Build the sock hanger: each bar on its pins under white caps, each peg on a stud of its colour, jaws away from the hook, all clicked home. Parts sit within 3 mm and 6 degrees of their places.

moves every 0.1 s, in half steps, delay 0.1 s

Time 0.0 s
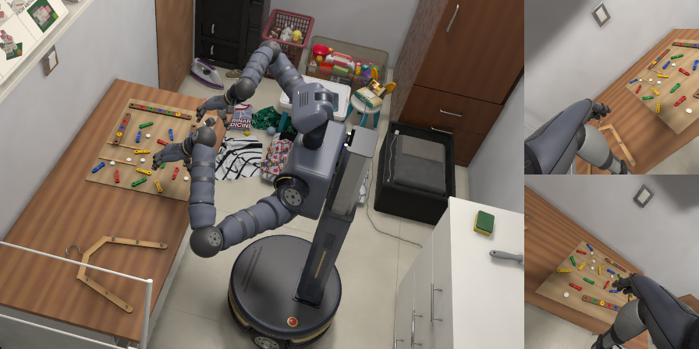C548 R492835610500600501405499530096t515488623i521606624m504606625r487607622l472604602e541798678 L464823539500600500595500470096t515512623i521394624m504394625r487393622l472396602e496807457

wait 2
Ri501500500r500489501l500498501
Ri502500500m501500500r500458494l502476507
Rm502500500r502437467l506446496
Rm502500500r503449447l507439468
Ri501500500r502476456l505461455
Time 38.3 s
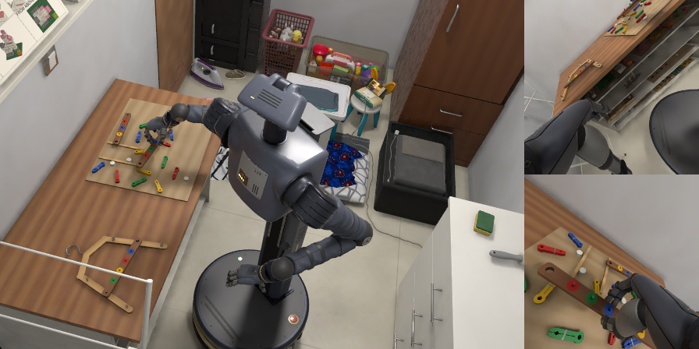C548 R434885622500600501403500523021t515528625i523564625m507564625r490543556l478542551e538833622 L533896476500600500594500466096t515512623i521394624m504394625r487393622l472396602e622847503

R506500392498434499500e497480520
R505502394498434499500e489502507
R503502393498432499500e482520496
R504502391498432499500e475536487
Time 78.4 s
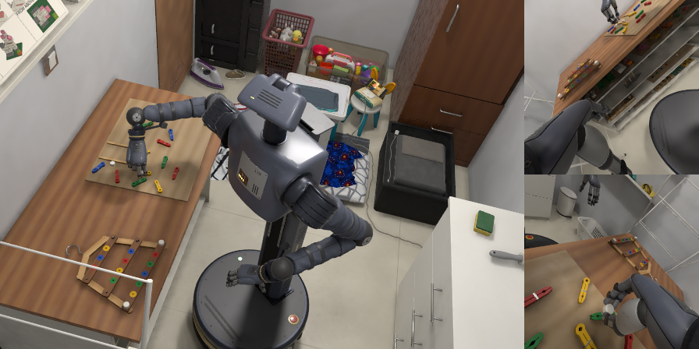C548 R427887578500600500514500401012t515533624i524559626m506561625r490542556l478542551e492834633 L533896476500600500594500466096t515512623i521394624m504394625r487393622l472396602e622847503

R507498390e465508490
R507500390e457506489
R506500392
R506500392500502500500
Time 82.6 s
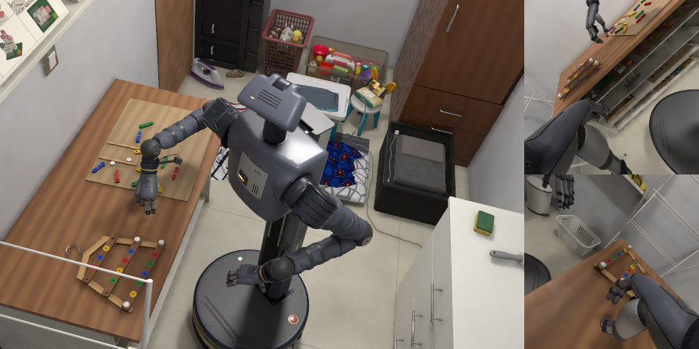C548 R444887554499600499494499400032t515524625i523570625m507571625r490541564l478540558e499835633 L533896476500600500594500466096t515512623i521394624m504394625r487393622l472396602e622848503

R532500602503514499500e617480498
R532502602503514499500l501500501e621506468
R532502602501514498500r500499501e614518453
R534502603501514498500l501499501e597524441
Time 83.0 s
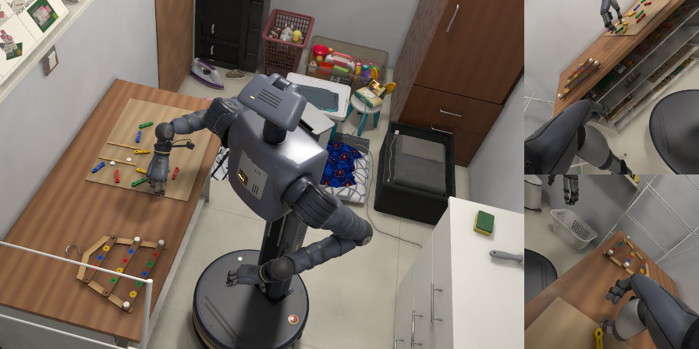C548 R450887574499600499484499401032t515524625i523570625m507571625r490541565l478540559e525834629 L533896476500600500594500466096t515512623i521394624m504394625r487393622l472396602e622847503

R535502601500514500500e578524440
R533504600500514500500e558504461
R533502600501516498500e543482487
R533502600503516499500e533474497
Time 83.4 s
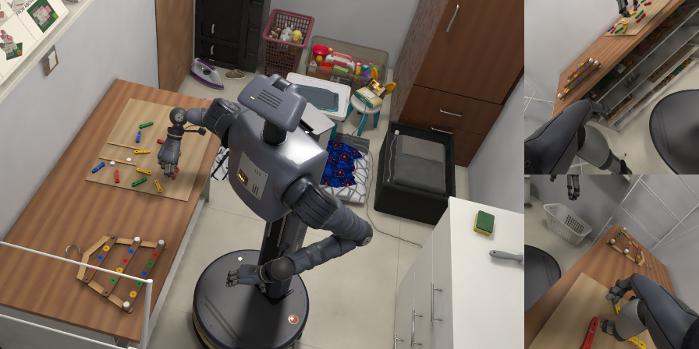C548 R457887597499600499473499404032t515524625i523570625m507571625r490540566l479539560e539834621 L533896476500600500594500466096t515512623i521394624m504394625r487393622l472396602e622847503

R532502602503514499500e524480498
R532500602501514498500e515500488
R532500602500514500500e505518480
R531502600500514500500e496518486
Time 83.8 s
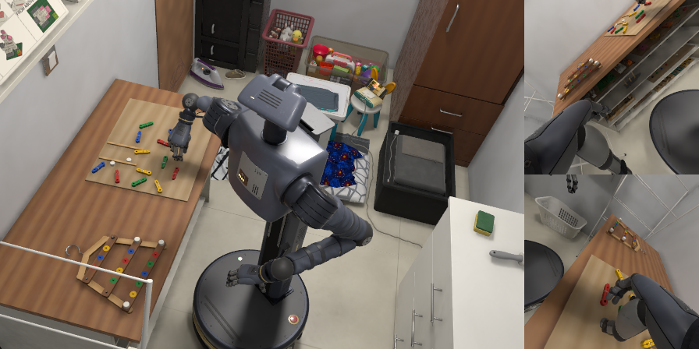C548 R465887622499600499461499408032t515524625i523570625m507571625r490540566l479539560e543833618 L533896476500600500594500466096t515512623i521394624m504394625r487393622l472396602e622847503

R531502600501516498500e495500502
R533502600503516499500
R532500602503514499500
R530500602500514500500
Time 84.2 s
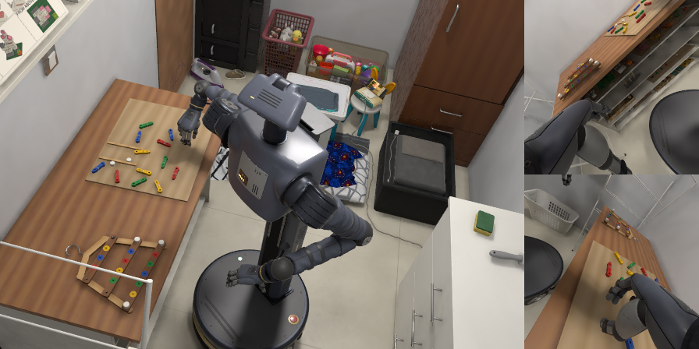C548 R471887642500600500452500412032t515524625i523570625m507571625r490540566l479539560e542831621 L533896476500600500594500466096t515512623i521394624m504394625r487393622l472396602e622847503

R530500602500514500500
R532500602503514499500e469492527
R533502600503514499500e459500526
R528514590500514500500
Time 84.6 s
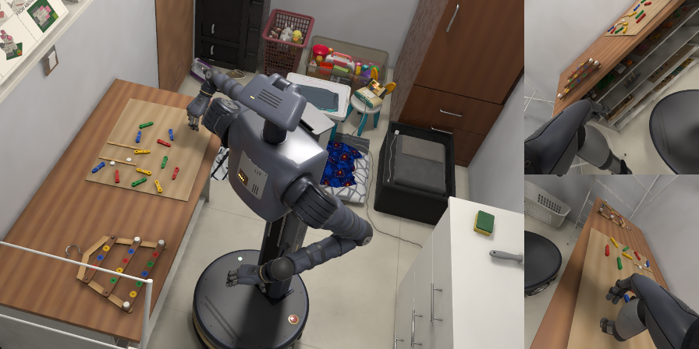C548 R478887665500600499442499418032t515524625i523570625m507571625r490540566l479539560e534829627 L533896476500600500594500466096t515512623i521394624m504394625r487393622l472396602e622847503

R522524576503512499500
R514528545
R505528515
R502518501
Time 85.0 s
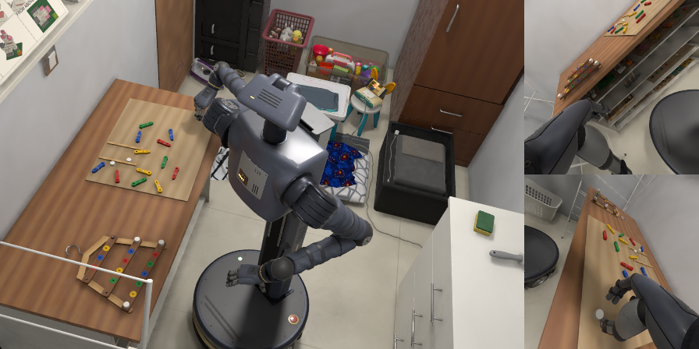C548 R482892678500600499437499422032t515524625i523570625m507571625r490540566l479539560e527828632 L533896476500600500594500466096t515512623i521394624m504394625r487393622l472396602e622847503

hold
R498500499500500500500
hold
hold
